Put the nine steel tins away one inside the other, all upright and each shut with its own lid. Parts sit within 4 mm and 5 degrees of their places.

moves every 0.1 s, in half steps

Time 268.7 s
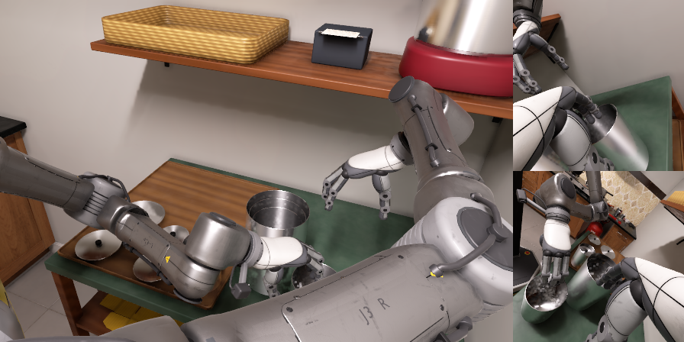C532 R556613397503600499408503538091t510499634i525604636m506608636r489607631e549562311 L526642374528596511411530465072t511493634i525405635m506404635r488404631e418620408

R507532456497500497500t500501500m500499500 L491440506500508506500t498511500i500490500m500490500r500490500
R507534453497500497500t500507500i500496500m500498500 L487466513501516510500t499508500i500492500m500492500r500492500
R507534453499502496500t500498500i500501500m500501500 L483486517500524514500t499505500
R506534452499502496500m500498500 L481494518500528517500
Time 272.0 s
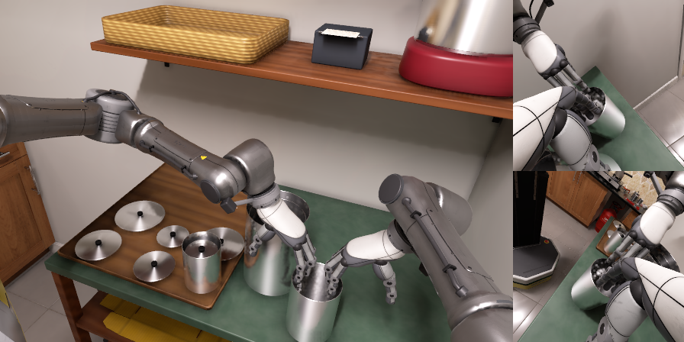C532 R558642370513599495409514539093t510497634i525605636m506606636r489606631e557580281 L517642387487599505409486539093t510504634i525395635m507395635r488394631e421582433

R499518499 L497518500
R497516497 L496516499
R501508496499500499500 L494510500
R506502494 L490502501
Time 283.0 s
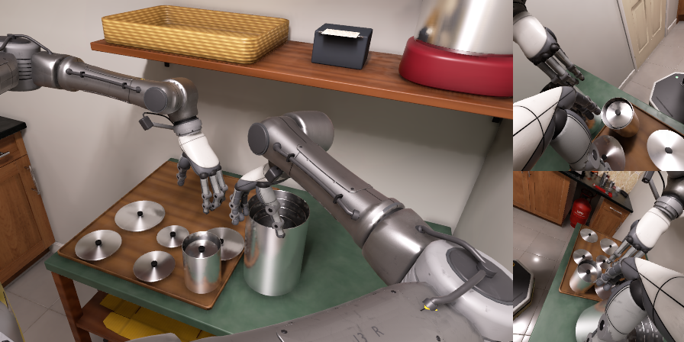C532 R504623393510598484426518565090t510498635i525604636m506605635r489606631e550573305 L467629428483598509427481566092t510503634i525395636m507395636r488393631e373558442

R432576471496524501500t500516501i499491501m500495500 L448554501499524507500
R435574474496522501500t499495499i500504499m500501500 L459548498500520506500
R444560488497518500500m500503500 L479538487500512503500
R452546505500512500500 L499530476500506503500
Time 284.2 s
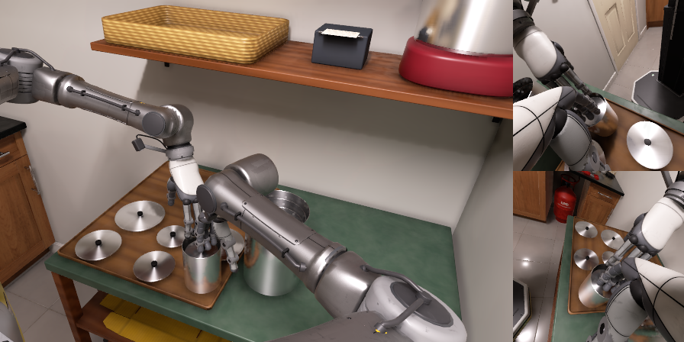C532 R485642392506598479439521576092t510496634i525606635m506604636r489606631e542588308 L460642424480597510439479576092t510504634i525394636m507396636r488393631e373564441

R500516500m500503499 L503516494501500499500m500497499
R500518497 L501518493m500496499
R500516497m500504499 L501516493
R499514499m500505499 L501514493m500495499
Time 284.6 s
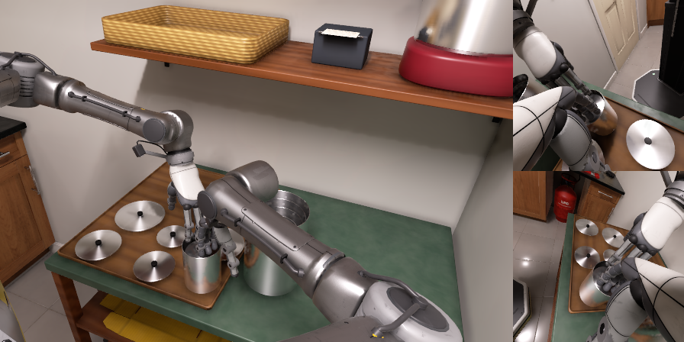C532 R485646392506598479439521576092t510496634i525606635m506604635r489606631e541590308 L460646424480597511438479576092t510504634i525394636m506396635r488393631e373567441

R499512499 L501512496
R503506494 L497506500
R507500487m500505499 L493500504m501495499
R510498485m500504500 L490498510
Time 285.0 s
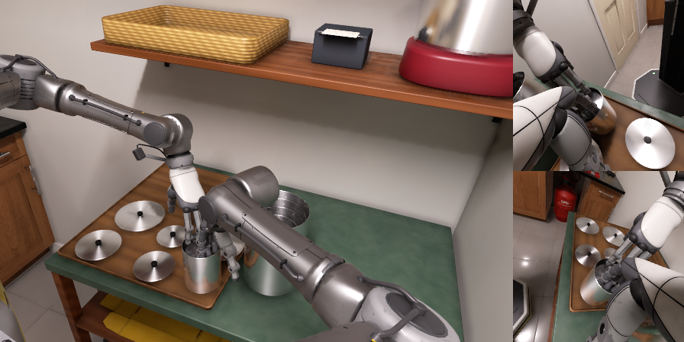C532 R486648392506598479439520576095t510496634i525607635m506608635r489607631e541591307 L459648425481598511439480576095t510504634i525393635m506392635r488393631e373568440

R511498483m500499500 L489498511m500501500
Ri500495501m500497501 Li500504501m500503501r500503501
Ri501492502r499494501 Li500507502
R504500493i501490502m500496501r499492502 Li500510502m500503501r500507502
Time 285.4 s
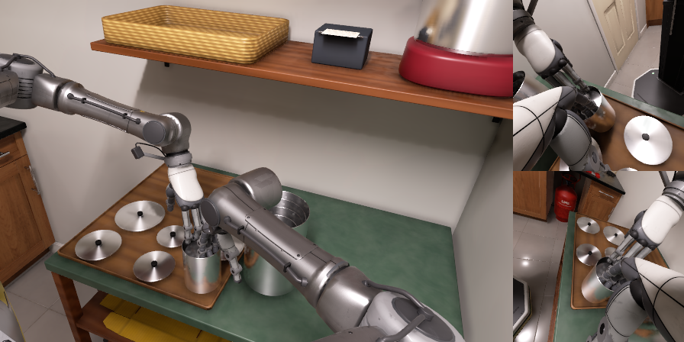C532 R487648391506598479438520576097t510496634i524611634m507608635r489611630e542591305 L459648426481598510439480576097t510504634i525388634m507392635r489389631e372567440

Ri501489502r499491502 Li500511502m500504500r500508502
Ri501488502m500496500r499491502 Li500512502r500509502
Ri501487503m500496500r499490502 Li500513502r500510501
Ri501487503m500496500r499489501 Li500513503m499504501r499510501
Ri501486503m500496500 Li500514503r499510501
Ri501485503m500495500r499488501 Li500515503
R507498490i501484503 L493496504m500504500r499511501
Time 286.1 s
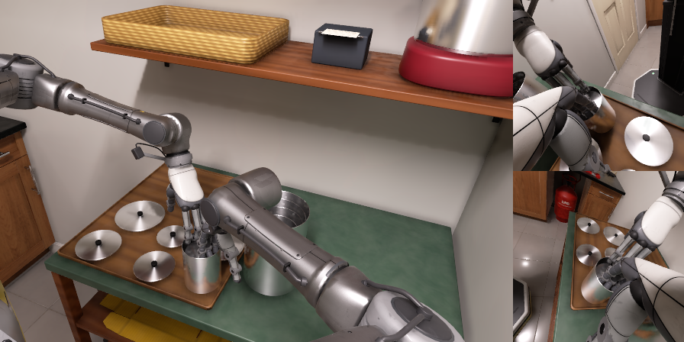C532 R487648391506598479438520576096t510496634i525610634m507606635r489609630e542591305 L459648425481598510439480577095t510504634i524390634m506394636r489391631e372567440

R507488490i501484503r499488502 L493488507i501516502
R507474490i501483503r499488502 L493474507i501517502r499511502
R507452490i501482503r499487502 L494450506i501518502m500504500r499512502
R507432490i501481503 L493430504i501518503e496458504
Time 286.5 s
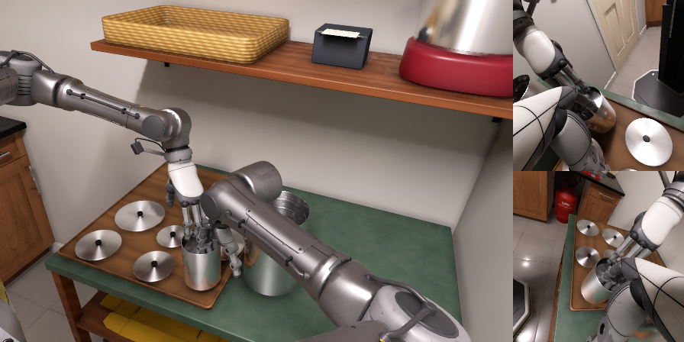C532 R486643391506598479438520576095t510496634i525609635m507606635r489608631e543589306 L459643425481598510439480577095t510504634i525391634m506394635r489392631e371565441

R507416490499502499500m499496501r499487502 L491414506e496450504
R509408489i501481502 L493406507i500519503r498512501e494450503
R509404489i501480502r498486501 L493402507e493452501
R507404490 L493404507i500520503r498513501e496450501
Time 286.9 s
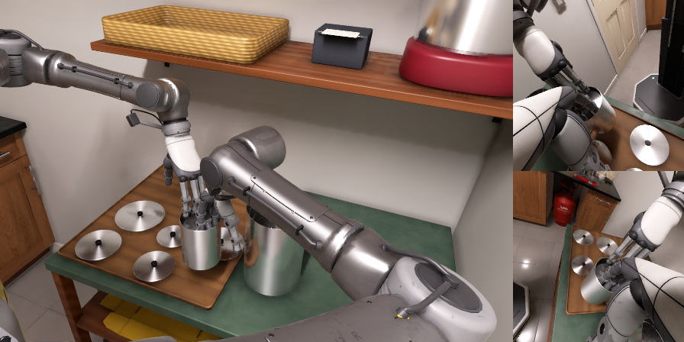C532 R486625391506598480438519576094t510496634i525608635m506605636r489608631e546578308 L459625425481598510439480577095t510504634i524391635m506394635r489392631e370554441

R507404490i501480502 L493404507i501521502
R510404490i501480502 L493402507
R509402489i501480502m500498500r498486501 L493400507i501522502r499513501
R511406489i501479502 L494404506m501503500r499513501
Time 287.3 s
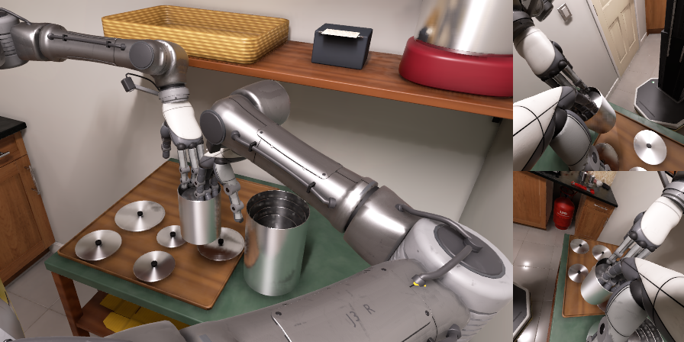C532 R486606391506598480438519576094t510496634i525607635m506605636r489607631e548567311 L459606425482598510439480577094t510504634i524392635m506395635r489393631e368545441

R528422495499496499500 L507422507500494503500i501523503
R552444502499490499500 L524442507500488503500r498514502
R586470510497482497500i501478502m500499499 L547468507503478503500i501524502
R612488519497474497500 L564486505503472503500i501524502
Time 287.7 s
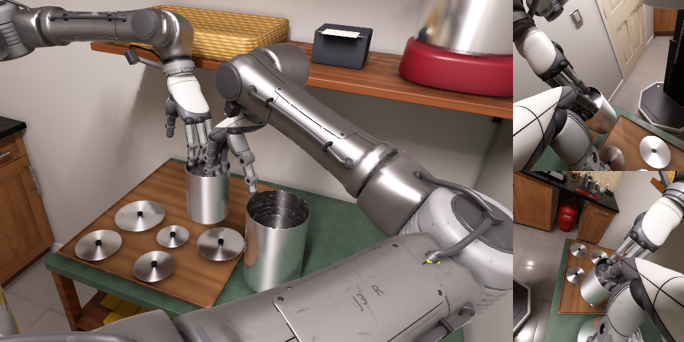C532 R494594393507598480433520571094t510496634i525607635m506605635r489607631e549559311 L465594425480598508433480572094t510504634i525392635m507395635r489393631e374542442

R621496523499470499500 L571496503503468503500m500502500
R621498523499470499500i501477502m500499500 L571498503501466501500i501524502r498513501e559510509
R619496523499470496500 L569498499503466500500m499501500e557506506
R617496525499472496500r498485501 L568498498503468500500
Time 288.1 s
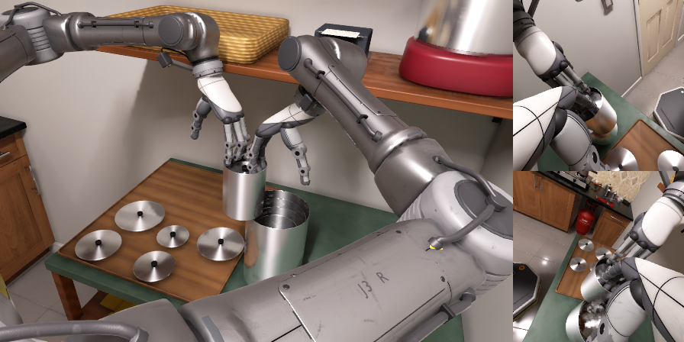C532 R517594400511598482418519554094t510496634i525607635m506605635r489607631e548556314 L482593424478598503419480555093t510504634i525393635m507396635r489394632e386544444

R610496523500474497500i501477502m500500501 L562498498503470500500i500524502
R599496520501476496500i501477502 L555496499503474500500i500525502m500500501
R576496512500482494500i501477502 L540498500503480500500
R554496503500490494500i501476502m500501500 L521498499503488500500i501525502
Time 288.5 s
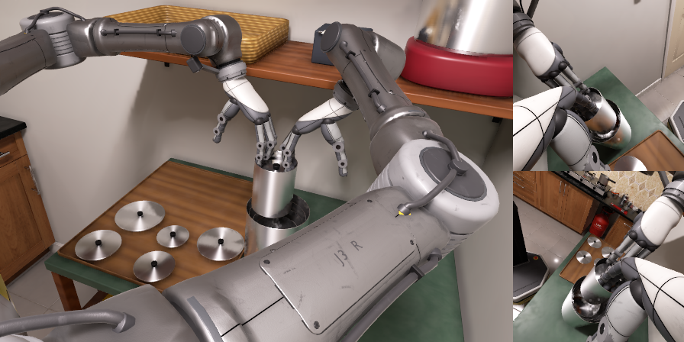C532 R535594407513598484410519538094t510496634i525607635m506605636r489606631e542552322 L495593424478598500411480540093t510504634i524393635m506395636r489394632e397546444

R533496496 L504498499501494501500i501525502m500499500r498512501
Li501526502m500499499
hold
Lr498511500
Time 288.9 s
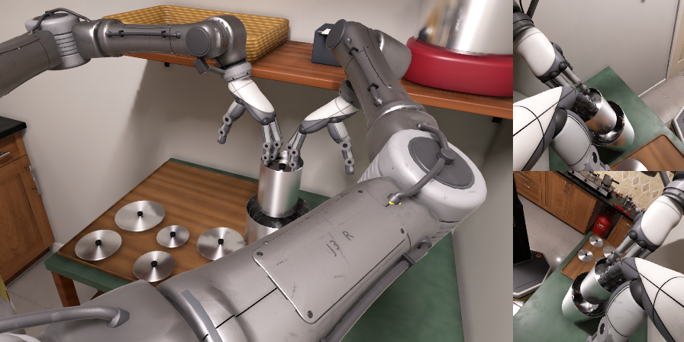C532 R537594407515598484409519537094t510496634i525606635m506606636r489606631e540551324 L497593423478598499410480538094t510504634i524393635m506394635r489395632e399546444

hold
R517500492 L490504504i501527502
R520508492 L493510504
R520520492i500476502 L493522504
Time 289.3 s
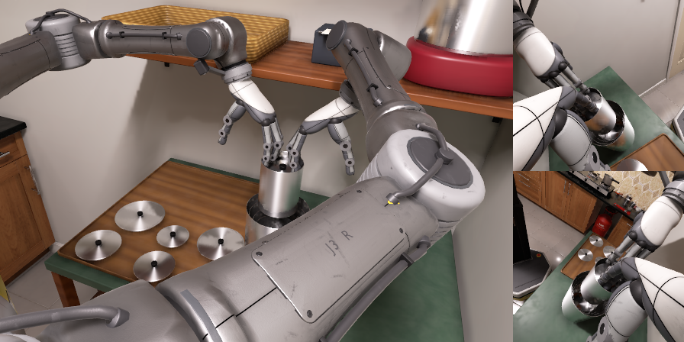C532 R538595408515598485409519537094t510496634i525606635m506606636r489606631e540551324 L498594423478598499410480538094t510504634i524393635m506394635r488395631e399546444

R518534490r497485502 L491536503
R517544489 L489546503r498510501
R514550489 L487552501i502528501
R514550489 L487554501
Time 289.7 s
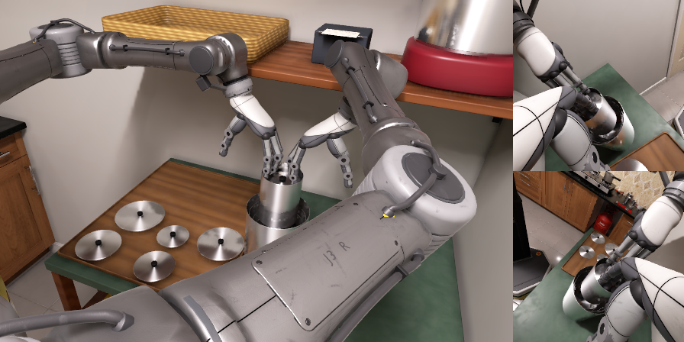C532 R538603408515598485409519537094t510496634i525606635m506606636r489607632e540556324 L498603424478598499410480538094t510504634i524393635m506394635r488394631e399551444

R514552489i501475502 L487552501
R514552489e493518504 L487554501e497522503
R514554489500502497500 L487556501r498509501
R517558489 L487562501
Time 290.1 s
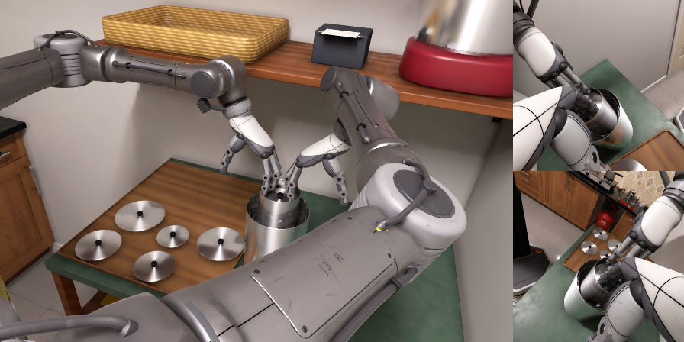C532 R538615408515598484409519536094t510496634i525606636m506606636r489606632e539562324 L498614424478598499409480538093t510504634i525394635m506394635r489395631e399556443

R517566489r497486501 L486568503i501528501
R516570490 L486574503
R516572490 L486576503r498509502
R514572489r497486500 L486574503
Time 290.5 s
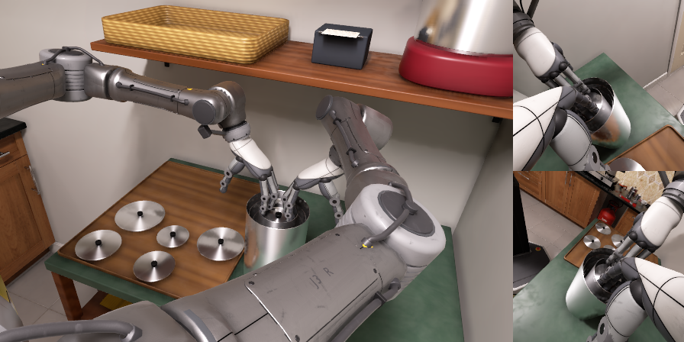C532 R538629408514598484409519536093t510496634i525606636m506606636r489606632e536569325 L498629424478598499409480537093t510504634i525394635m506394635r489395631e400564442

R516570487 L484572501r499508501
R516560487i500476501 L487562501
R517544489r497487501 L487548501i501528502r498508501
R517530489 L486534503
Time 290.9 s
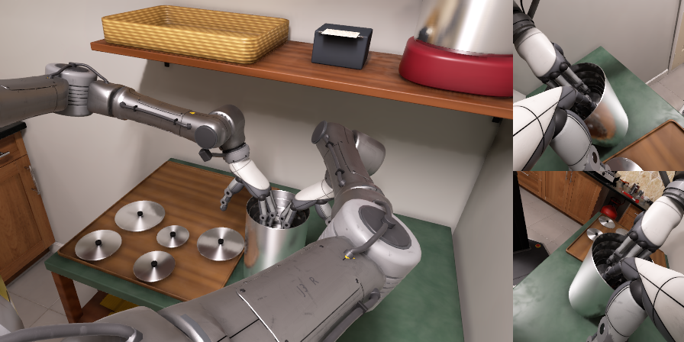C532 R537642408514598484409519536093t510496634i525604636m506606636r489605631e532575326 L498641424478598499409480537093t510504634i525394635m506394635r489395632e400571441

R516518487 L484522501
R514510489r497488501 L484514501
R514508489i501478501 L486512503i501530501r498508500
R514506489 L484510504
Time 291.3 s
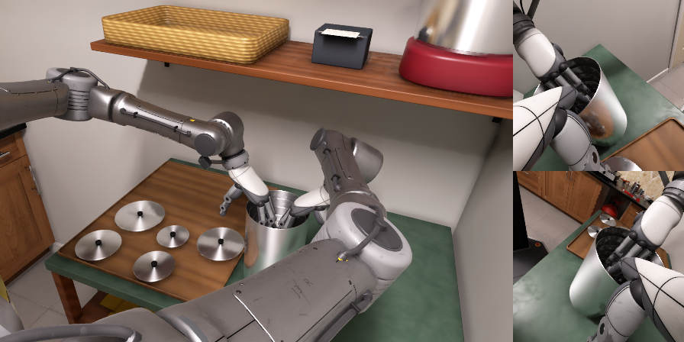C532 R537646408514598484409519536093t510496634i525604636m506606636r488605631e531577327 L498645424478598499409480537094t510504634i525393635m506394635r489394632e400573440

Rr498489501
Lr498507501
Ri501478501
Rr497489501 Lr498506501
R516500490t500497500i501482503m500503500r497493502 L490502501t499503500i501526503m500497500r498502501
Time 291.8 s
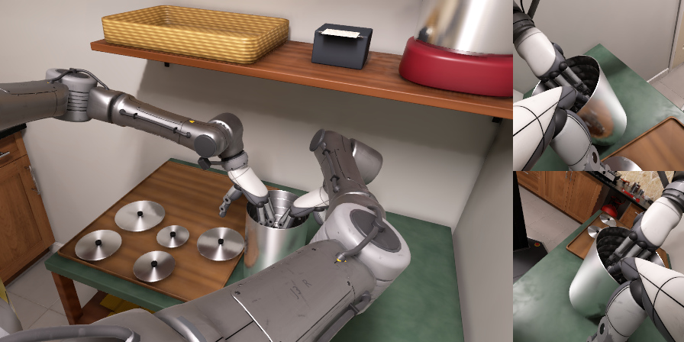C532 R537646408514598485409519536093t510496634i525605635m507606635r489605631e531577327 L497646424479598499409480537093t510504634i525394635m506394635r489395632e400574440

R511500492t499494499i501485504m500508499r497494502 L494502500t499506499i501525504m500493500r497498501
R506500494i501485504m500509499r497495502 L499500499i501524504r497497501
R501500496i501487503m500505500r497497502 L501502496i501518503r498497501
R501500496i501489502m500501500r497499502 L501502496i500515502r501496500
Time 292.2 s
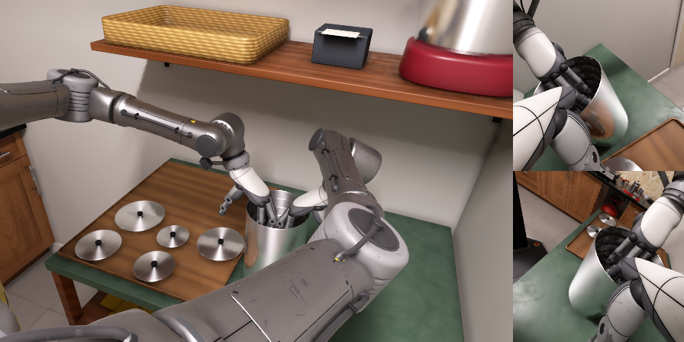C532 R537646408514598485409519537101t509490633i526605637m507611636r488607633e530577327 L498645424479598499409480537099t509509633i527398638m506390636r486391633e401574440

Ri500491502m499502500r497500501 Lt500501500i500512502r502496499
Ri500492501r498501500 Li499509501m500496499r502497499
Ri500494501m499504499r499501500 Li499507501m500495499
Ri500496501r500502500 Li499505501m500494499
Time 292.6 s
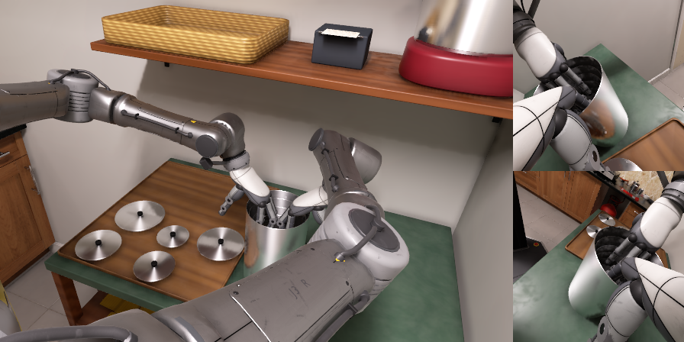C532 R537646408514598485409519537101t509490633i525605637m507611636r486610633e530577327 L499645424479598499409481537100t509510633i526398638m506390636r488387632e401574440

R501502493i500497501r500502499 Li499503500
Ri500499500r501502499 Li500501500m501494498
Ri500499500m499504499 Li500499500
R500496494i501500500m499504499r501502499 L499498496i500497499
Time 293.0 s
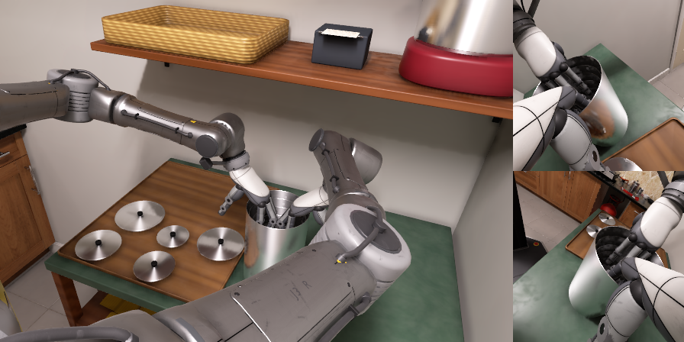C532 R537646408514598485409519538102t509490633i525606637m507612635r487612632e531577327 L498645424479598499409480537102t509510633i525396637m506387635r488387632e401574440

R499488496i501502500r501501499 L499488496i500496499
R499480496i501503499m499504499 L500480494i500496499
R497472494i500503499e501480507 L500472494i500494498
R497462494i500503499e504474507 L500462494i500494498
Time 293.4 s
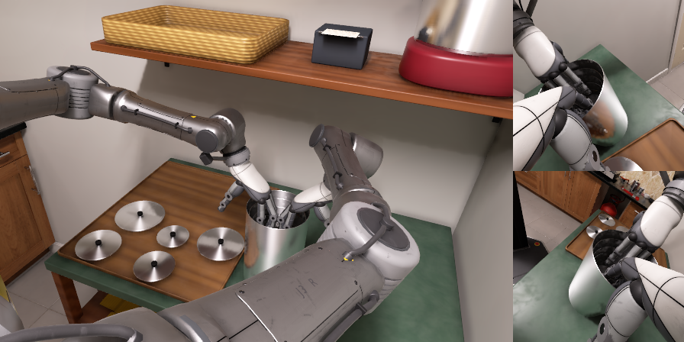C532 R537642408515598484409520537104t509490633i525609636m506614635r488613631e533576326 L498642424478597499409479537104t509510633i525393636m507385635r488387632e401572441

R499448496i499503499 L500448494m500499499e506470506
R499436496 L499436496e504462507
R500424494 L499426499i500495499m500499500
R500426494i500501500m500501500 L499426499m500499500
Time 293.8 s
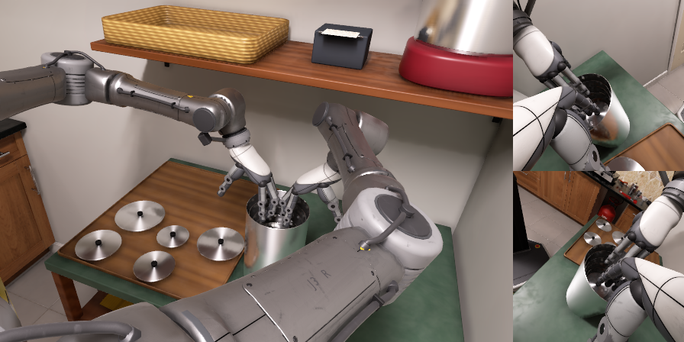C532 R538628408516598484410521537104t509490633i525612635m506615635r488613631e536570324 L498629424478598500410480537104t509510633i525389635m507385634r488387632e400565442

R500434494 L499430499
R500448494m501498500 L497446497m500502501
R501464493 L497462497
R500478494m500498500 L500480497
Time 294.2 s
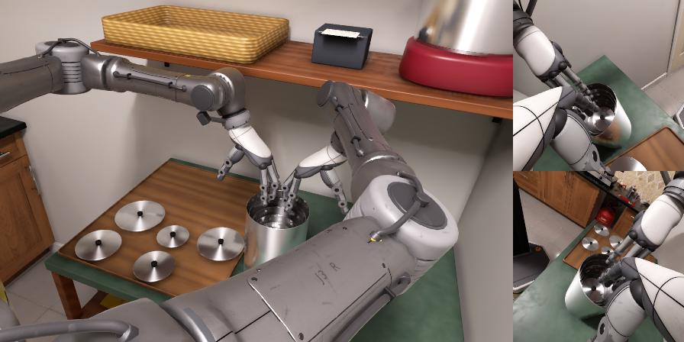C532 R538619408516598484409521537104t509490633i525613635m507614635r488613631e538565324 L497619424478597500410479537104t509510633i525388635m507386635r488387632e399559443

L500490497m500501500
hold
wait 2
Lm500501500
Li498500500m499516499r500507501
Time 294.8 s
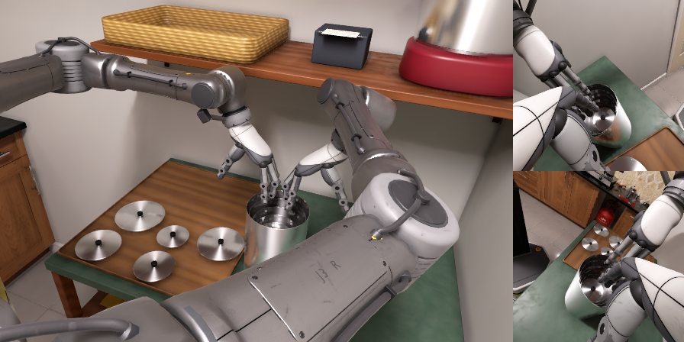C532 R538619408516597484409521537104t509490633i525613635m506613635r488613631e538564324 L497618424477597500410479537104t509510633i525388635m507387635r488387632e399559443

Li495500500m498543486r499537495
Li493500499m499558462r500565467
Li494501500m501544450r501555446
Li497500500m502519463r502526449
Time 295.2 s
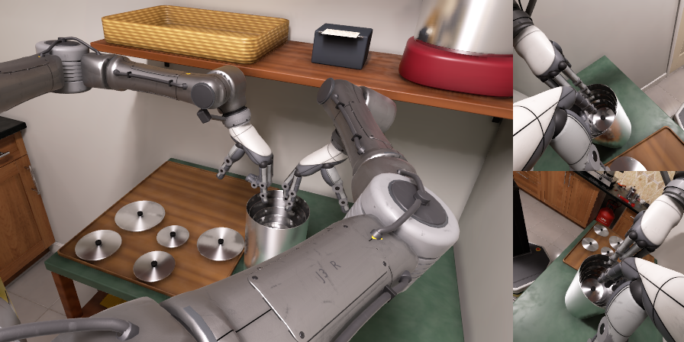C532 R538619408516597484409521537104t509490633i525613635m506613635r488613631e538564324 L497618424477597500410479537075t509510633i518390635m506449598r488453599e399559443

Lm501504483r501504473
hold
hold
R513488493503500503500 L492498500501498499500t501493501i499504501m500500499
